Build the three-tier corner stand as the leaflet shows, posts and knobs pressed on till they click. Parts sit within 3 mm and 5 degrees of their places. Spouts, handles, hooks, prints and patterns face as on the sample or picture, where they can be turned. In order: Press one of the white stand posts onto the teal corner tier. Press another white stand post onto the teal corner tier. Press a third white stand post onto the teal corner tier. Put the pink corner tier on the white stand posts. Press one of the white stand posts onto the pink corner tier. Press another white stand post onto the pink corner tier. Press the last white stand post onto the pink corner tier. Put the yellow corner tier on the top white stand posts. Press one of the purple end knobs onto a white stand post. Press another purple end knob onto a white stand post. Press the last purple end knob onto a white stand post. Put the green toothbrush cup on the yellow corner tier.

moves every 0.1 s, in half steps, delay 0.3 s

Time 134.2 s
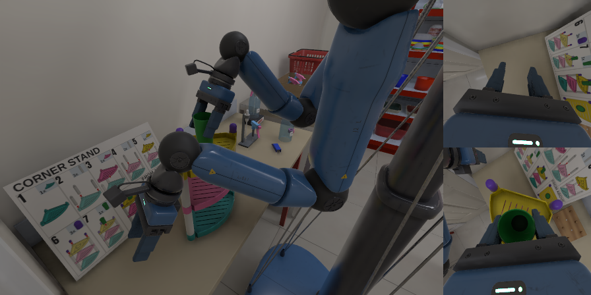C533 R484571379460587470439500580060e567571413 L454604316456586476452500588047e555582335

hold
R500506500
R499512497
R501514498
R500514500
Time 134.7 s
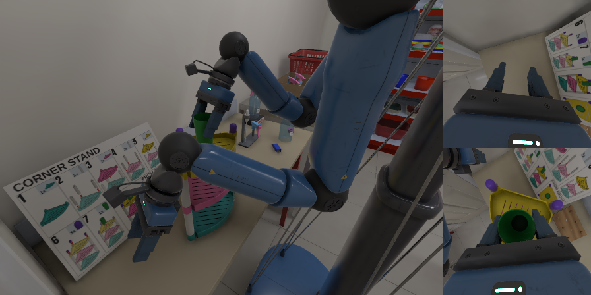C533 R484571379460587470439500580060e567571413 L454604315456586476452500588047e555582335

R500518500
R500520500
R502518501
R502516501
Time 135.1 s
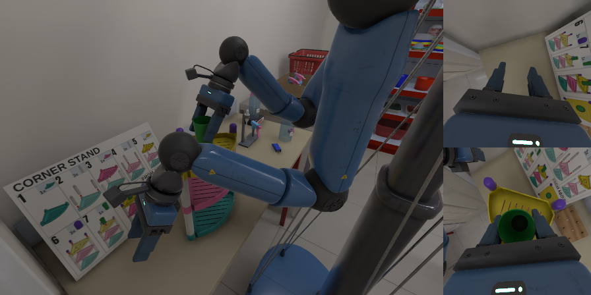C533 R484574379460587470439500580060e569572413 L454604315456587476452500588047e555582335

R500512500
R500510500
R500508500
hold
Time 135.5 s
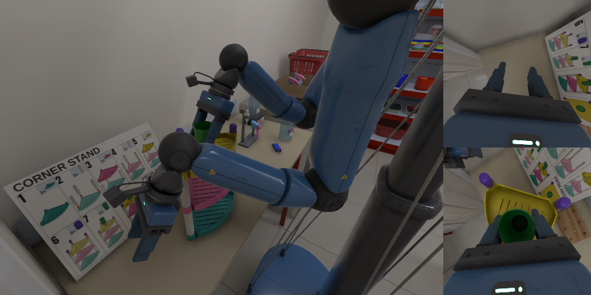C533 R484578379460587470439500580060e571573414 L454604315456586476452500588047e555582335

hold
R500504500501500498524
R500502500
R500500500
hold
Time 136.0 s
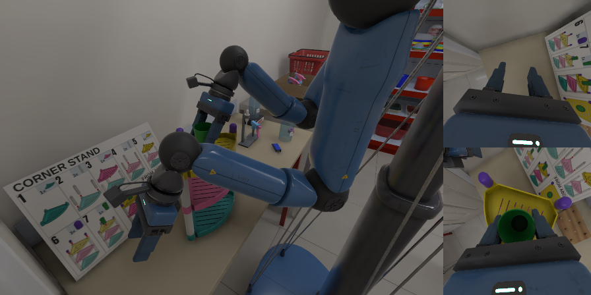C533 R484578379460587470439500580060e571573414 L454604315456586476452500588047e555582335

hold
hold
hold
hold
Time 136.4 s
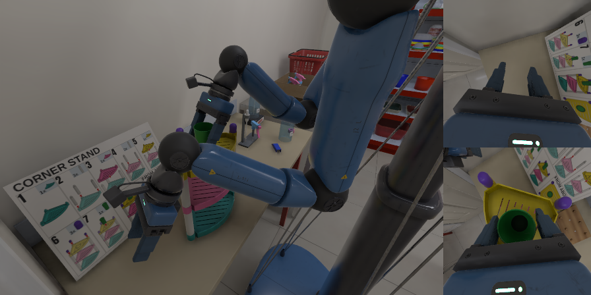C533 R484578379461587470439500580084e571573414 L454604315456587476452500588047e555582335

R500480500 L504500482500500500540
R500462500499500502500 L507500462500500500540
R499450497498500506500 L508500452500500500540
R499444497496500511500 L510500453500500500540
R494426498492500525500 L508500465500500500540
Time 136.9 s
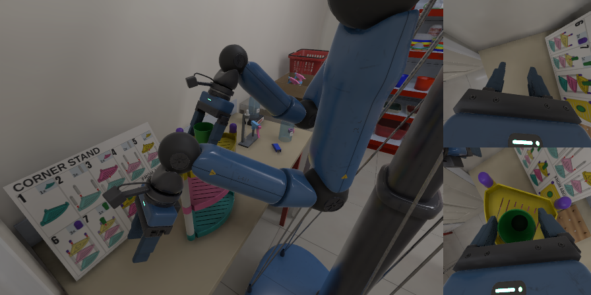C533 R484575379460587470439500580084e569572413 L455604313456586476452500588047e555582336

R492414497487500538510 L505498479
R494418498487500538500 L503498491
R496430501489500532500
R496450499493500521500
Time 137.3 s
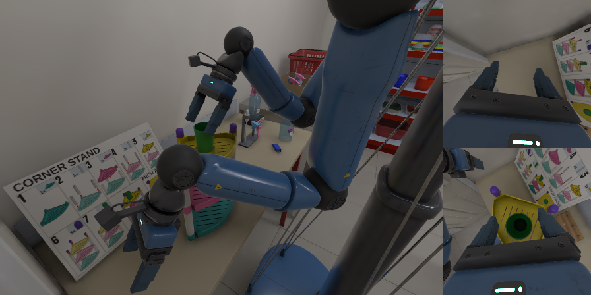C533 R483561378449579466440495580084e568572413 L456604304456587476452499588089e555582336

R497470497496500511500
R497486497
hold
hold
